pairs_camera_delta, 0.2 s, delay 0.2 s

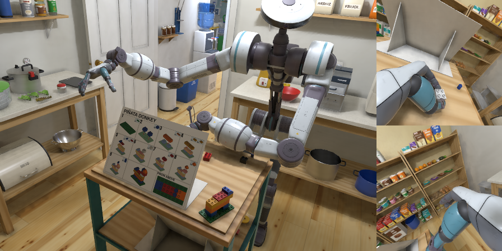R -438 -172 1347, 23 88 -40, -94 10 -32, 119, tips 21 -14 152, 30 130 154, 6 130 155. L -134 94 1424, -83 38 41, 23 -44 87, 12, tips 21 -35 153, 23 -80 155, 9 -54 87. Base. Camera 1628, 6 -89 -45

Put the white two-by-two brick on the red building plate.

R: position x=+0 y=+0 z=+0 thumb thumb_x=+0 thumb_y=+0 thumb_z=+0 index index_x=+0 index_y=+0 index_z=+0 middle middle_x=+0 middle_y=+0 middle_z=+0 | L: position x=+7 y=-25 z=-22 rotation rx=+0.1 ry=-0.4 rz=-0.2 grip=-12 thumb thumb_x=+1 thumb_y=-18 thumb_z=-5 index index_x=+3 index_y=+20 index_z=-6 middle middle_x=+0 middle_y=+0 middle_z=-6 | base forward=+0 left=+0 turn_left=+0.0
